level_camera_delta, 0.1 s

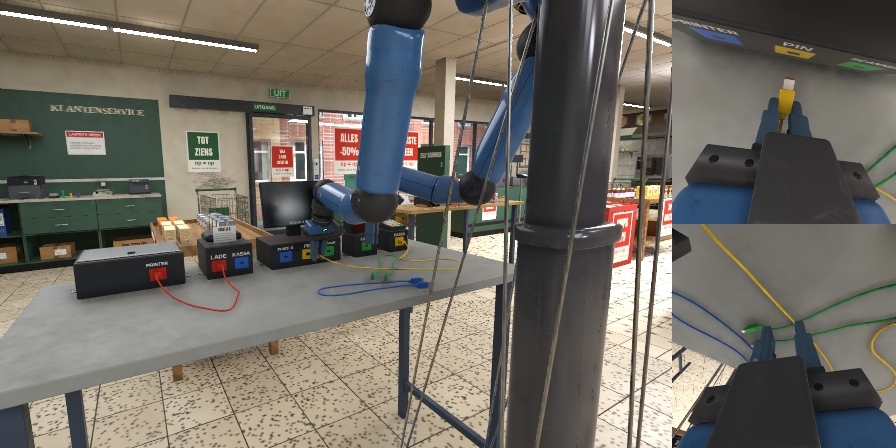R 110 223 1130, -7 99 -15, 39 16 91, 28. L -65 272 1138, -16 94 30, 87 -1 49, 16. Base. Camera 320, 0 15 99, 100 1 0

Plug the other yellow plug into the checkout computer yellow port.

R515500503511490496500 L494503510499500501484 B500500500
